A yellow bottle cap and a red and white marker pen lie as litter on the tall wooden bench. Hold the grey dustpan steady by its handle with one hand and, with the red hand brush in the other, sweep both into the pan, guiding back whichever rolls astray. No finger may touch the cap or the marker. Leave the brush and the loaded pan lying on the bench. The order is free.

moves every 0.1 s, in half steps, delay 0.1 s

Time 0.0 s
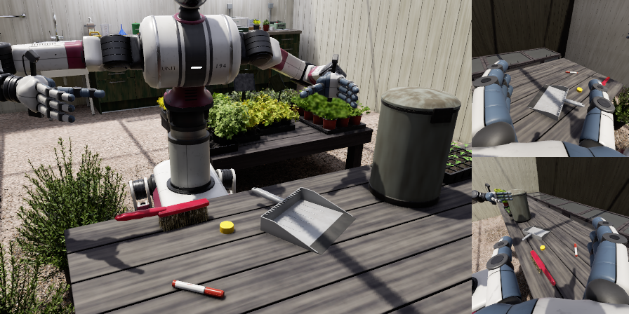C523 R413561480598512486486496401126t500425645i523574647m500574647r477574647e323553561 L569576548474507404403501526126t500576645i523426647m500426647r477426647e573587681

hold
Le507482506
Le520450510
Le522436511
Le521438506
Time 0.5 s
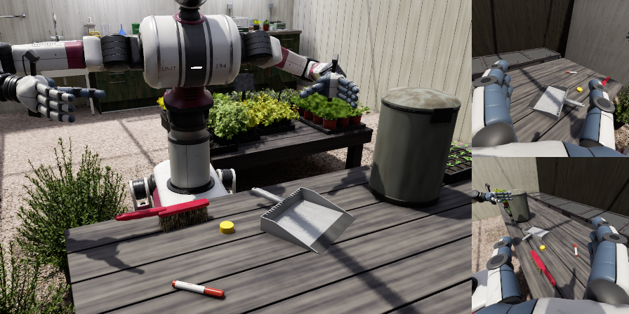C523 R413561480598512486486496401126t500425645i523574647m500574647r477574647e323552561 L569576548474507404403501526126t500576645i523426647m500426647r477426647e576578683

Le518446503
Le513456504
Le513458500
Le511464499
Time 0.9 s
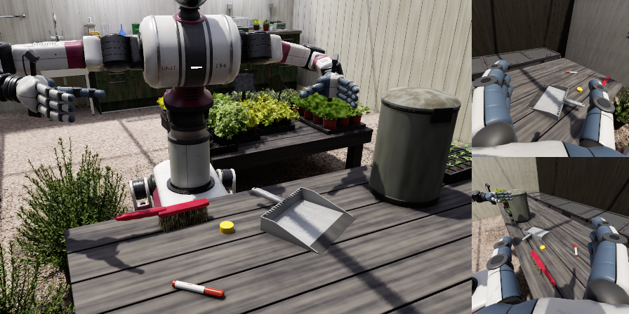C523 R413561480598512486486496401126t500425645i523574647m500574647r477574647e323552561 L569576548474507404403501526126t500576645i523426647m500426647r477426647e580568683

Le508470500
Le507474498
Le507472496
Le507472496
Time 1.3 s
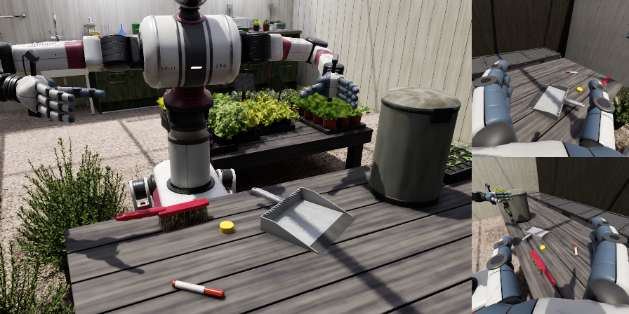C523 R413561480598512486486496401126t500425645i523574647m500574647r477574647e323553561 L569576548474507404403501526126t500576645i523426647m500426647r477426647e581561683

Le507472496
R502502501t500507500i500493500m500493500r500493500 L501502496500498500500t500492500i500508500m500508500r500508500
R504508501499498502500t500512500i500488500m500488500r500488500 L503508484504496501500t500488500i500512500m500512500r500512500
R508514500501496504500t500511500i500489500m500489500r500489500 L506514466508490502500t500489500i500511500m500511500r500511500
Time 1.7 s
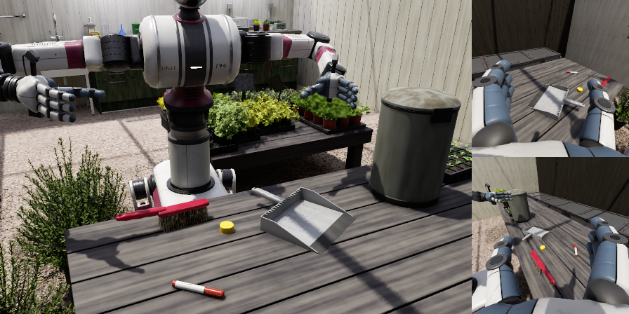C523 R413562481598513487487495401117t500431646i523566647m500566647r477566647e323552561 L569576546476508403403500525117t500569646i523434647m500434647r477434647e584558681

R512524501500494506500t500509499i500490499m500490499r500490499 L509526446512482503500t500491500i500511500m500511500r500511500
R520536504500490508500t500507499i500489499m500489499r500489499 L508536429517476507500t500493500i500511500m500511500r500511500
R526546503499488512500t500506500i500489500m500489500r500489500e506492485 L504544420521472508500t500494500i500511500m500511500r500511500e553542411
R530554503498486514500t500506500i500488500m500488500r500488500e517488463 L498548420522470509500t500494500i500511500m500511500r500511500
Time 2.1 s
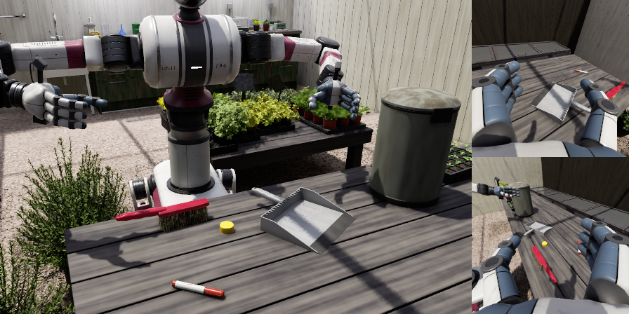C523 R417569481598519493494495400094t500441645i523553646m500553646r477553646e325551556 L571584532490518402401494509095t500559646i523447647m500447647r477447647e593565667

R532560505497484516500t500507500i500487500m500487500r500487500 L490548426523470507500t500493499i500511500m500511500r500511500
R534562506499482516500t500509500i500489500m500489500r500489500 L486546433523470507500t500492499i500511500m500511500r500511500
R534562506499484516500t500510500i500495500m500495500r500495500 L481546443523468507500t500491500i500511500m500511500r500511500
R534564504499484516500t500510499i500497500m500497500r500497500 L475546451521468506500t500490500i500510500m500510500r500510500
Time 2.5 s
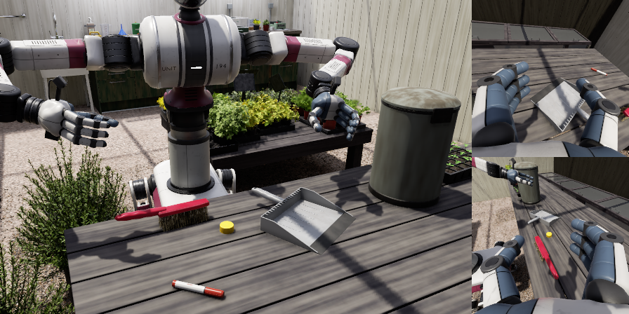C523 R425582483595530504507494400073t500449645i523540647m500540647r477540647e329548547 L569594518510534407402489486073t500551645i523460647m500460647r477460647e605552636

R534562506499484516500t500510499i500498500m500498500r500498500 L465546456521468506500t500490500i500505500m500505500r500505500
R534564506499484516500t500500499 L454546464522470509500t500490500i500504500m500504500r500504500
R536562506497484516500t500507500i500494500m500494500r500494500 L448546472523470507500t500490500
R536562506497482516500t500505500i500499500m500499500r500499500 L441548481523470507500t500499499i500503499m500503499r500503499
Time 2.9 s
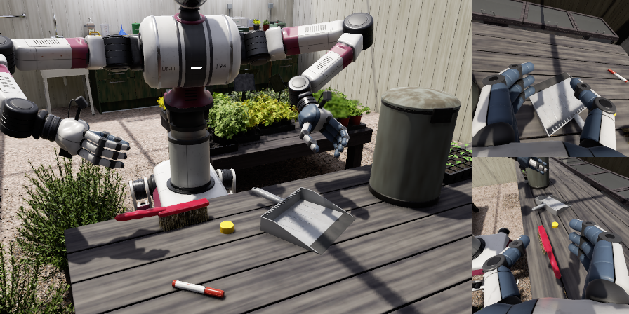C523 R432596484590541516520494402064t500455645i523537647m500537647r477537647e337546537 L560605511528549417408488462056t500540645i523466647m500466647r477466647e600534598

R534562506499482516500t500510500i500496500m500496500r500496500 L433548487523470507500t500492499i500506499m500506499r500506499
R536562506499484518500t500502500i500502500m500502500r500502500 L427548493522470509500t500498500i500501500m500501500r500501500
R536562506497484518500 L420546502521470508500t500491499i500503500m500503500r500503500
R534560506497484516500e545510461 L414546510521470506500t500498500i500497500m500497500r500497500
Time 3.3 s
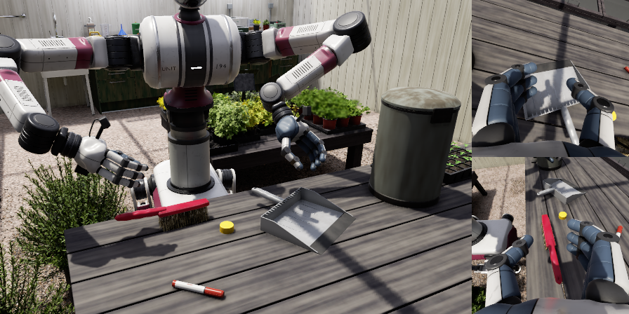C523 R439610486582552526533496406058t500461645i523537647m500537647r477537647e347545526 L545615510541563434420491441048t500535645i523470646m500470646r477470646e584535570

R532560505498486514500e547512461 L407548519523470507500
R530552505498488514500e545508465 L408544523521472508500
R526542505499488512500 L416538525519476508500
R518530503500492508500 L431530524515482504500
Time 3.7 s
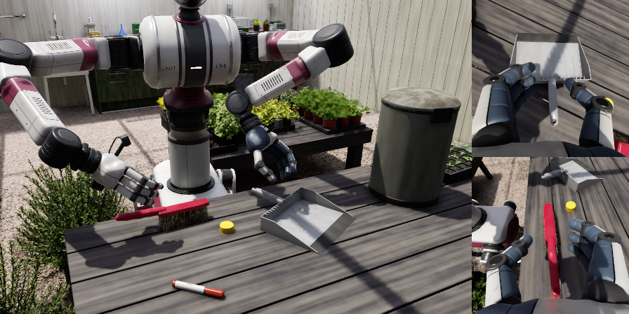C523 R446621487573560534542499409059t500461645i523538647m500538647r477538647e356548519 L526625515549574454434497425049t500534645i523467646m500467646r477467646e566543552

R510520503498496506500 L454520516510488503500e452512471
R506512502499498504500 L474510509505494504500e473500486
R504504501 L491504504
hold
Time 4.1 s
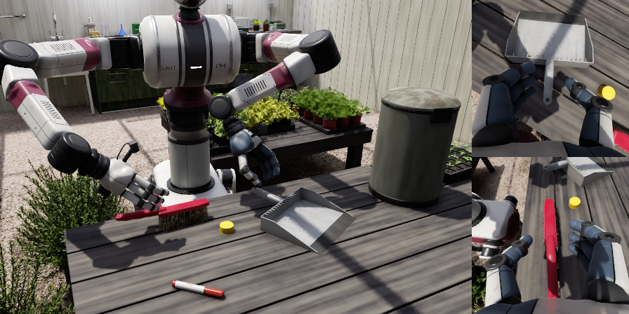C523 R447624487570562535544500410059t500460645i523538647m500538647r477538647e359548517 L520628517551577460439500421049t500534645i523467646m500467646r477467646e559544548

L501500498500500500500
hold
R502502501t500505500i500495500m500495500r500495500 L502506501t500495500i500505500m500505500r500505500
R504510501 L504518499
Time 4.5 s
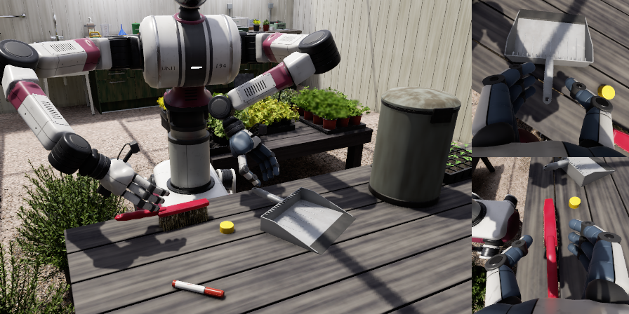C523 R447625487570562535544500410058t500461645i523537647m500537647r477537647e359548517 L520628517551577460439500421048t500533645i523468646m500468646r477468646e559544548

R505522504t500501500i500499500m500499500r500499500 L507532496t500495500
R510536507t500506500i500497500m500497500r500497500 L510546493t500498500i500501500m500501500r500501500
R514546510t500502500i500498500m500498500r500498500 L512550493t500491498i500504499m500504499r500504499
R514548508t500505500i500497500m500497500r500497500 L510542495t500497500i500501500m500501500r500501500
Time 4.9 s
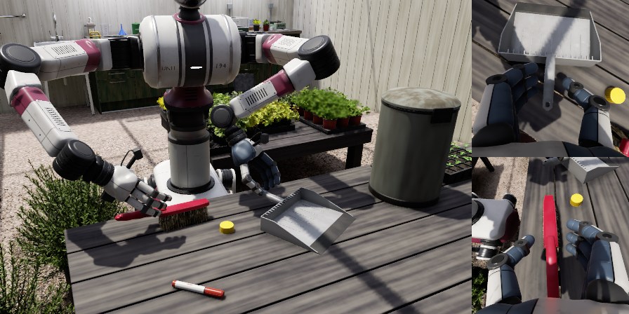C523 R449632489571562535544500410050t500466645i523533647m500533647r477533647e362552516 L522637516551577461439500421039t500528645i523472646m500472646r477472646e559550547

R512542508t500500501i500499500m500499500r500499500 L505526497t500491498i500505499m500505499r500505499
R508532507500498500500t500499500 Lt500502501i500500501m500500501r500500501
R505518504t500499500 L500502500
R502508501
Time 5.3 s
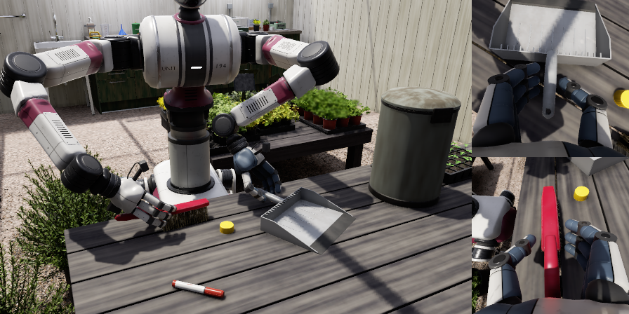C523 R451639490570562536545500411048t500466645i523532647m500532647r477532647e364556514 L522640516551577460439500421034t500525644i523474647m500474647r477474647e559552547

hold
hold
Rt500504500i500496500m500496500r500496500 L502500499t500497500i500504500m500504500r500504500
R502500501501502498500t500512500i500488500m500488500r500488500 Lt500495500i500506500m500506500r500506500
Rt500512500i500488500m500488500r500488500 L502500499t500495500
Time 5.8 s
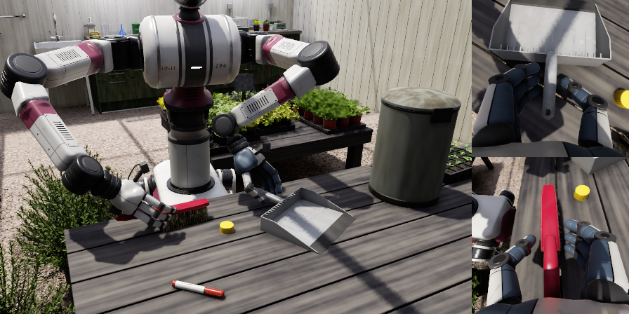C523 R451639490571561535545500411041t500470645i523528647m500528647r477528647e364556514 L523640515551577460439500421031t500525645i523476647m500476647r477476647e559552547

R500500500500500500500t500513500i500488500m500488500r500488500 Lt500495500i500506500m500506500r500506500
Rt500504499i500498499m500498499r500498499 Lt500495500i500506500m500506500r500506500
Rt500511496i500497498m500494498r500497498 Lt500495500i500506500m500506500r500506500
Rt500518492i500494497m500489496r500494497 Lt500495500i500506500m500506500r500506500
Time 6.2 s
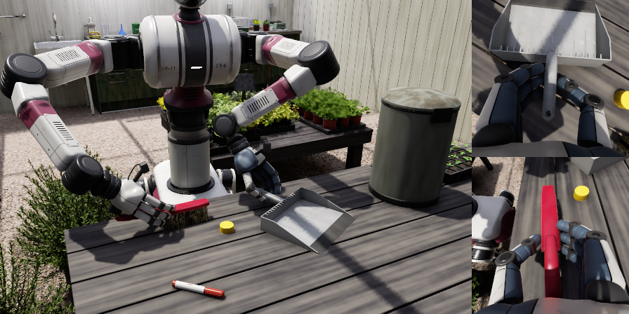C523 R451639490571561535545500411028t500477645i523519646m500524647r477519646e364556514 L523640515551577460439500421019t500519645i523483647m500483647r477483647e559552547

Rt500521491i500492497m500486495r500492497 Lt500495500i500506500m500506500r500506500
Rt500520492i500491498m500481494r500490498 Lt500500499i500506500m500501500r500506500
Rm500479494 Lt500500499i500501500m500500499r500506500
Rm500478493r500489497 Li500500499r500506500
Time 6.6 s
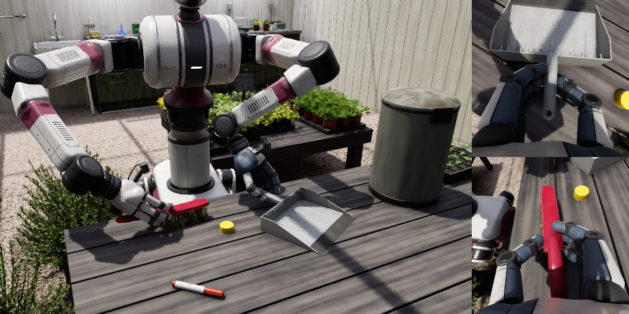C523 R452639490571561535545500410026t500481644i523510643m500525647r477517646e364556514 L523640515551577460439500421018t500519645i523487648m500484647r477490647e559552547

Lt500499500r500506499
Lt500491497i500507498m500506498r500504498
Lt500483493i500511496m500510496r500506496
Lt500483493m500510497
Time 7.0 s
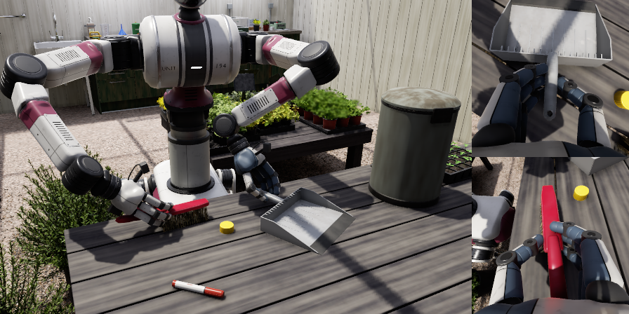C523 R452639490571561535545500410026t500481644i523508643m500525647r477517646e364556514 L523640515551577460439500421015t500518645i523489646m500485646r477493646e559552547

Li500508498r500506497
Li500507498
L500500500500500500500
hold
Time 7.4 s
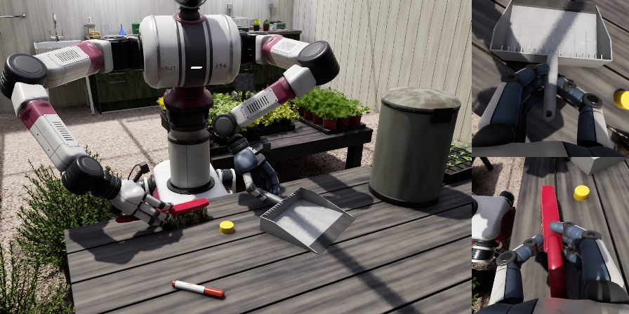C523 R451639490571561535545500411026t500481644i523508643m500525647r477516646e364556514 L523640515551576460439500421015t500518644i523490646m500486647r477493646e559552547

hold
R500486500499500496500 L507500504500504500500
R500474500501502490500 L514500508500510500500
R502462501502510486500 L527500514502520501500
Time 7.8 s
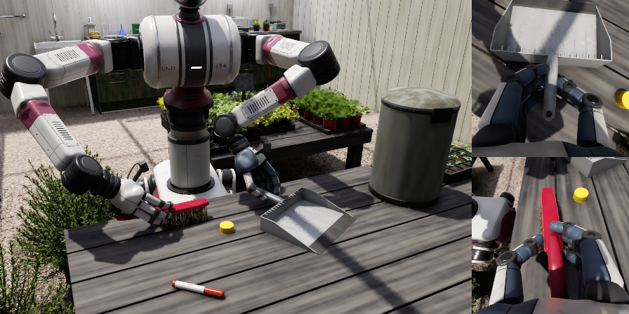C523 R452636490573559535544499410026t500481644i523508643m500525647r477514645e363556515 L524640516550576458436500423014t500518644i523490646m500486647r477493646e560551548

R504458499503520484500t500517493m500477492r500494497 L536500519501530502500
R511466497504528487500 L545500524499534502500
R516478496507534492500 L547500526500536500500
R518488497507538496500 L547500524502538501500
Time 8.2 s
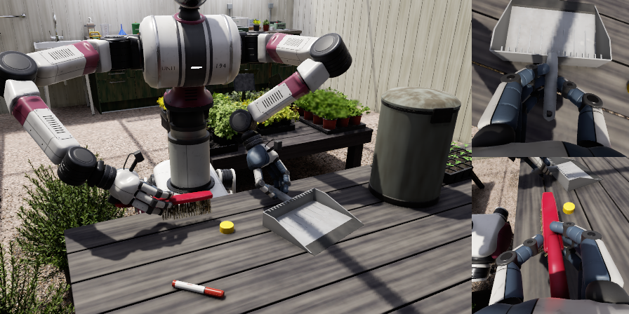C523 R454630489583551522526498403026t500481644i523508643m500525647r477514644e355555520 L533640520539576448420500440015t500518644i523490646m500486647r477493646e572546556

R518492497505538497500 L545500524502538501500
R517494499505538497500 L543500523502538501500
R518496497507538498500 L541500522502538501500t500483493m500511496
R518498497507538498500 L540500520501538502500
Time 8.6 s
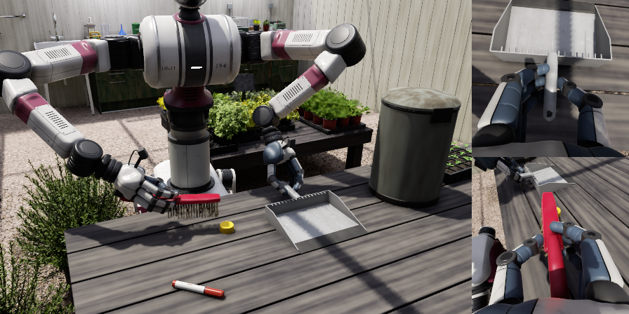C523 R458628488587550499498502400026t500481644i523508643m500525647r477514644e351555523 L542640525523576439406501465014t500518644i523490646m500486647r477493646e585541569

R518498497505538497500 L537500517501536502500
R518498497505538497500 L535500516502536501500
R518500497505538497500 L532500513500538500500
R520500497504536499500 L530500511500538500500
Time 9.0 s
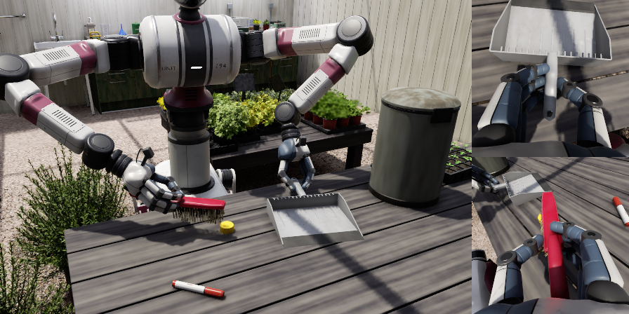C523 R462628486584549477470507405026t500481644i523508643m500525647r477514644e349559524 L549640528505576435400500492014t500517644i523489646m500486647r477493646e595536585

R520500497504536499500 L526500510502538501500
R520502495505538497500 L522500509502538501500
R520502495505538497500 L519502507502538501500
R520502495505538497500 L515500504502538501500t500482492i500508497m500512495r500507497
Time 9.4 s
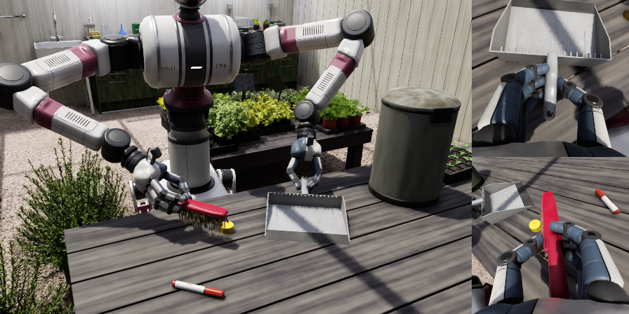C523 R466629485575550457445511417026t500481644i523508643m500525647r477515644e352566523 L553640530487576436402500520014t500517644i523489646m500486647r477493646e599533597

R520502495505536497500 L510500503502538501500
R515502498504530499500 L504500501502538501500
R511500497502520499500 L500500500502538501500
R506500500501510498500 L496500499502538501500
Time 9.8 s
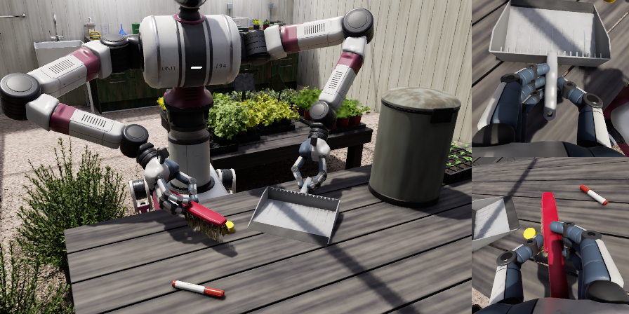C523 R469630484565552444429514431026t500481644i523508643m500525647r477515644e358571520 L554640530470576442411500546014t500518644i523489646m500486646r477493646e601533603

L495500496500536500500
L493500496500536500500
L492500498502532499500
L492500498502524499500
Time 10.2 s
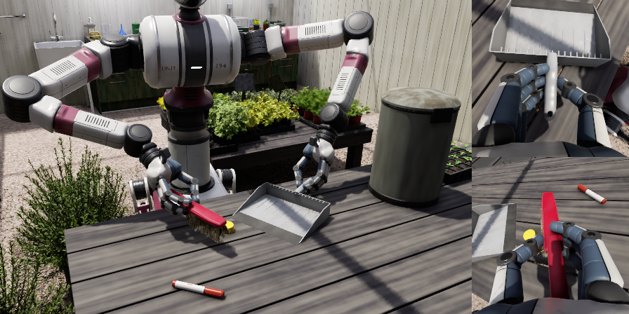C523 R470630484564551443428514432026t500481644i523508643m500525647r477515644e358571520 L553640530456576452426500567014t500518644i523489646m500486646r477493646e602536604

L494500498500516500500t500481491m500512495
Rt500516494m500476491r500494498 L496502499500508500500t500483493i500507498m500511496r500505498
L500500500
Lt500482492m500512495r500506498
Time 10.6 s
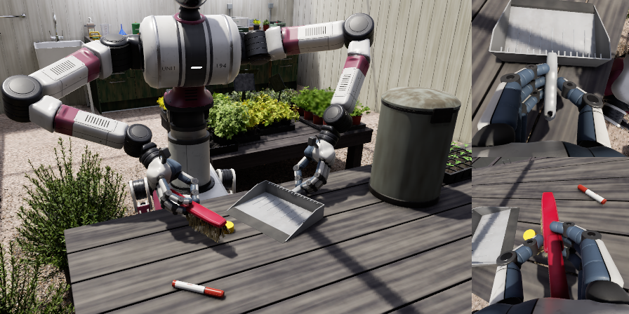C523 R470630484564551443428514432026t500481644i523508643m500525647r477514644e358571520 L552640530453576455431500572014t500517644i523489646m500486646r477493646e602537604

Lt500481491i500508498m500513495r500507497
hold
R503510505502504499500
R505522510505508497500
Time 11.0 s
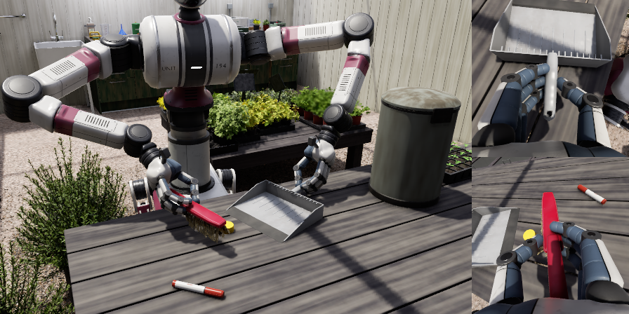C523 R470631484564552442427515433026t500481644i523508643m500525647r477514644e359572520 L552640530453576455431500572014t500517644i523490646m500486646r477493646e602537604

R513536518507512496500
R524540526508514494500
R539528538506510495500
R551510546
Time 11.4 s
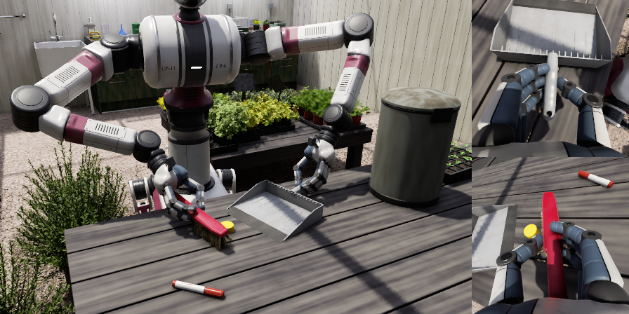C523 R475638490560553440422521440026t500481644i523508643m500525647r477514644e365580519 L552640530453576455431500572014t500517644i523490646m500486646r477493646e602537604

R554500549
R551498546
R543498538
R537494531 Lt500480491
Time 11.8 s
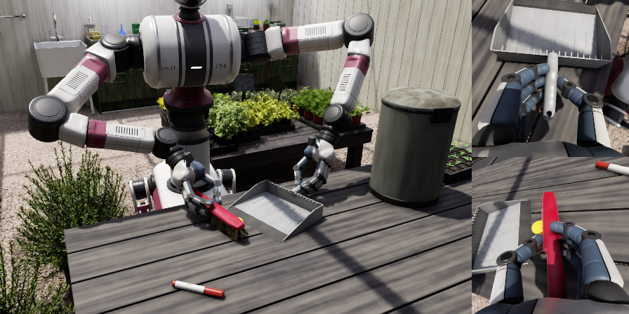C523 R485638499560553440422521441026t500481644i523508643m500525647r477514644e376585516 L552640530453576455431500572014t500517644i523490646m500486646r477493646e602537604

R532486526 Lt500478489i500508497m500515493r500509496
R530480525
R537482531
R545488540
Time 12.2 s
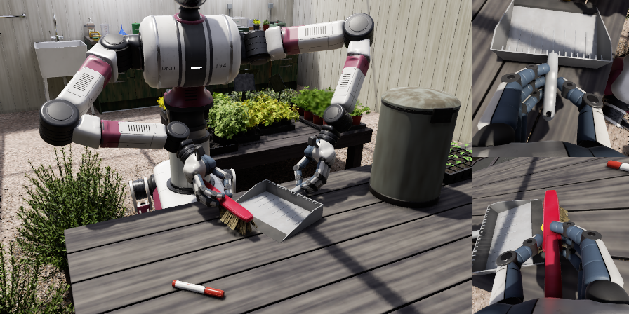C523 R492635505560553439422520441026t500480644i523508643m500524646r477514644e384586514 L552640530453576455431500572014t500517644i523490646m500486646r477493646e602537605

R551496546
R550498542
R540498535501500498500t500518493r500496499
R526498524
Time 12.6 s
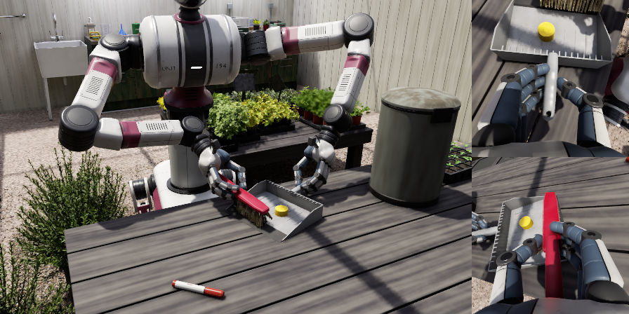C523 R503634513560553440422521441026t500480644i523508643m500524647r477514644e397590514 L552640530453576455431500572014t500517644i523490646m500486646r477493646e602537604

R513500512
hold
hold
hold
R495490496
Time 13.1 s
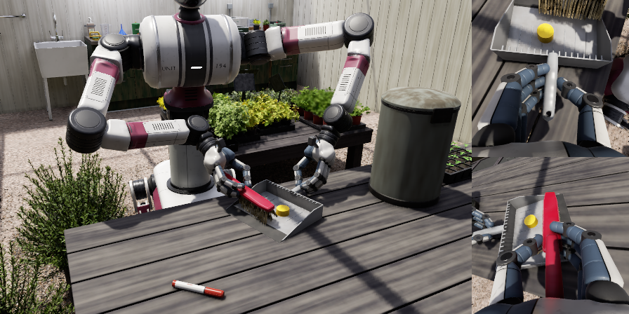C523 R504634515560553440422521441026t500480644i523508643m500524647r477514644e399591514 L552640530453576455431500572014t500517644i523490646m500486646r477493646e602537604

R488480490e485492496
R478468475e469478493
R471464458498498501500e453464489 L498500499
R462472437496494501500 L495500494
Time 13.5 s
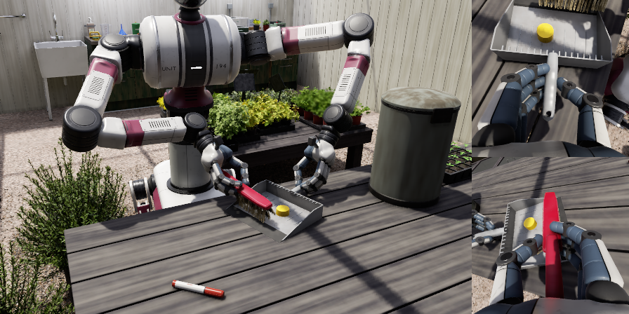C523 R501630511560553440422521441026t500480644i523508643m500524647r477514644e393586513 L552640530453576455431500572014t500517644i523490646m500486646r477493646e602537604

R457490419498492501500 L489502486502498499500
R454498407498492501500 L481502474502496499500
R454498407496490501500 L473500465502494501500
R452498407496490501500 L465500456502492501500
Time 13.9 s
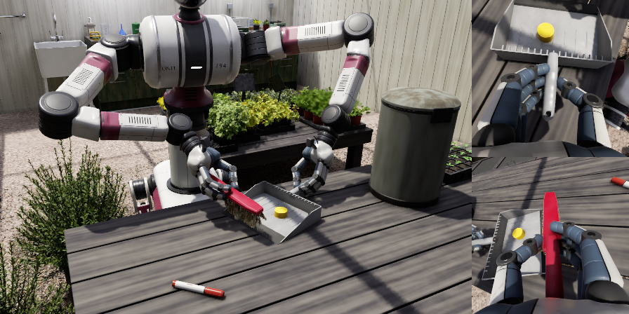C523 R492628494563552443426519436026t500480644i523508643m500524647r477514644e378577512 L549640526454576454429500571014t500517644i523490646m500486646r477493646e600536598

R453498405498490501500 L461502449501492498500
R453500405498490501500e458468509 L459502447501492498500
R454500407495490503500 L459502447500490500500
R454498407495492503500 L459502447502490501500
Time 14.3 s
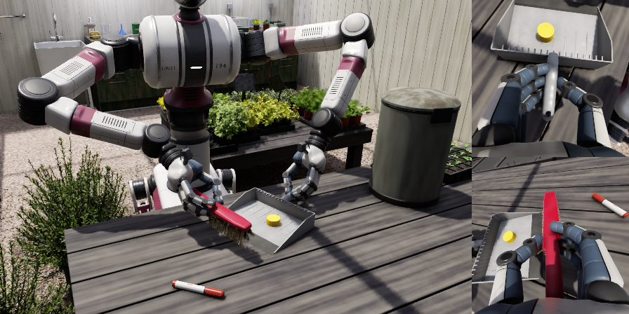C523 R482628474567552447431516430026t500480644i523508643m500524647r477514644e369569514 L541640515457576451425500567014t500517644i523490646m500486646r477493646e594536584

R454498407496492501500 L459502447502492499500t500479490i500507499m500516493
R454500407498492501500 L459502447502492499500
R454500407498490501500 L459502447501490498500
R456498406495490503500 L460502445501490498500
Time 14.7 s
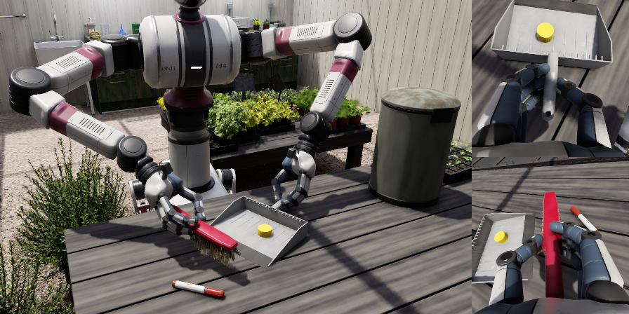C523 R473628454569552450435514425026t500480644i523508643m500524647r477514644e368561513 L532640504460576449421500562014t500517644i523490646m500486646r477493646e586535572

R454500407495490503500 L459504447502492499500
R454498407498492501500 L462504451502492499500
R456498408498492501500 L469504458502492501500
R460498415496492501500 L478504469
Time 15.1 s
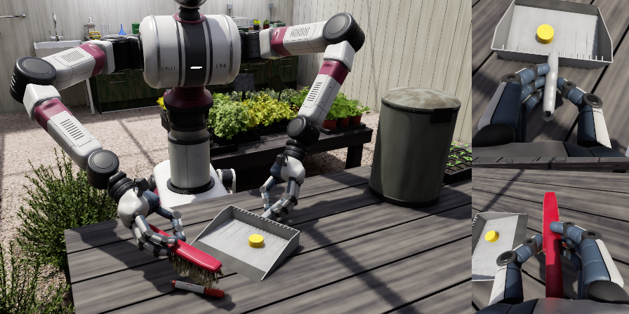C523 R463628434572551454441511420026t500480644i523508643m500524647r477514644e376556510 L524640493463576446417500556014t500517644i523490646m500486646r477493646e577534562

R465500427496494501500 L487504482502498499500
R473500449498496501500 L494504492
R484498468
R494498486
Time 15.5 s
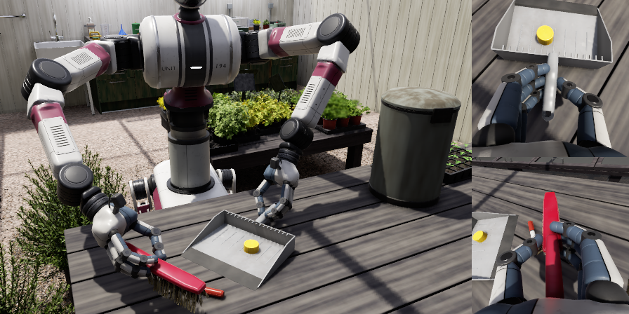C523 R456628421574551457445509417026t500480644i523508643m500524647r477514644e383559508 L521640489464576445416500555014t500517644i523490646m500486646r477493646e574534559

R497498495
hold
hold
R501510502
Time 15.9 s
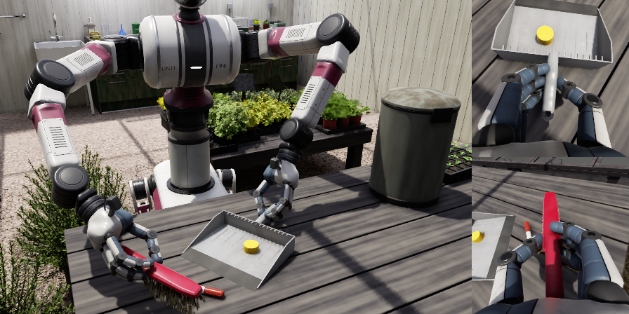C523 R456628419574551456445509417026t500480644i523508643m500524647r477514644e383559507 L521640489464575445416500555014t500517644i523490646m500486646r477493646e574534559

R502522507498502499500
R507540512497504497500
R510546517497506495500
R520538533
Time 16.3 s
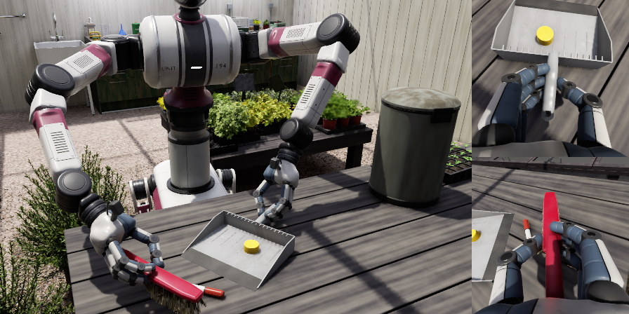C523 R457634421573550454443509418026t500480644i523508643m500524647r477514644e382565509 L521640489464575445416500555014t500517644i523490646m500486646r477493646e574535559

R532518547499502498500
R543504560
R549500568
R550498571
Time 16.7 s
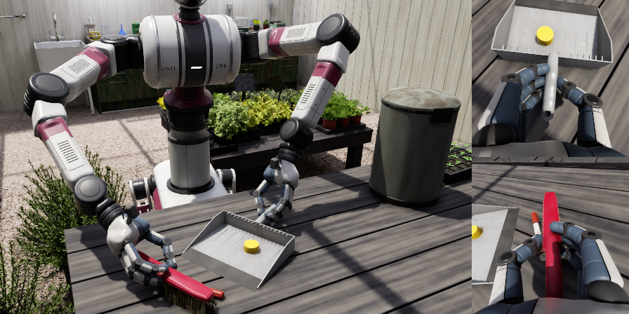C523 R464638432573549453442509419026t500480644i523508643m500524647r477514644e376568511 L521640489464575445416500555014t500517644i523490646m500486646r477493646e574535559

R550498571
R547496568
R544494563
R542494558
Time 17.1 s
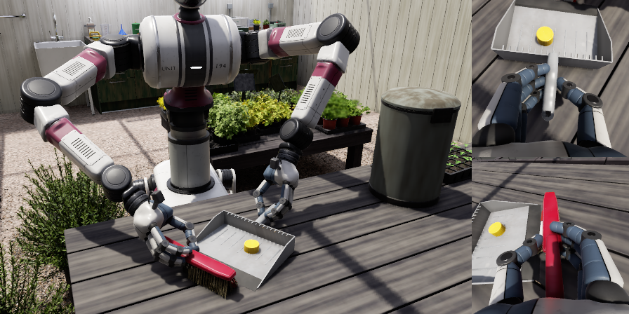C523 R474638447573549453442509419026t500480644i523508643m500524647r477514644e373573513 L521640489464575445416500555014t500517644i523490646m500486646r477493646e574535559

R540496555
R531498542
R519498528
R509498513
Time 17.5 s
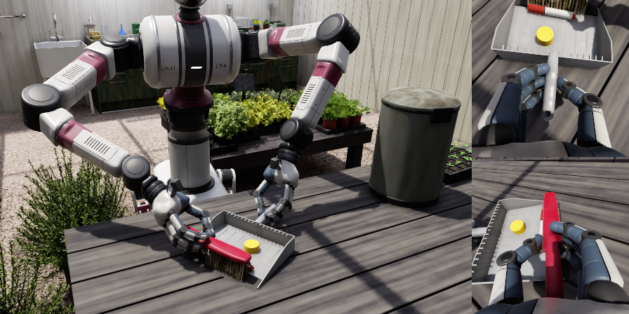C523 R482637457573549453442509419026t500480644i523508643m500524647r477514644e373576514 L521640489464575445416500555014t500517644i523490646m500486646r477493646e574535559

hold
hold
hold
Rm500476491r500497500
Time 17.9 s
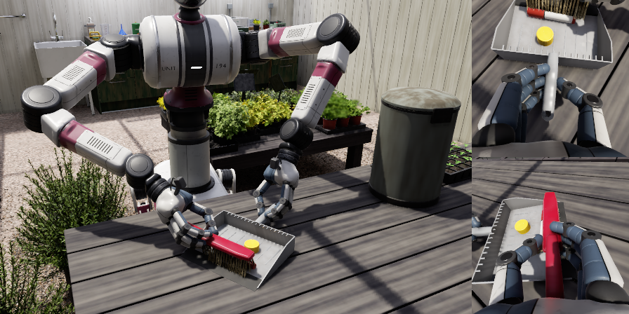C523 R482637458573549453442509419026t500480644i523508643m500524647r477514644e373577514 L521640489464575445416500555014t500517644i523490646m500486646r477493646e574535559

hold
R499492498 Li500506499m500517492r500510495
R495482494
R491468487498496501500 L503506505499500502500
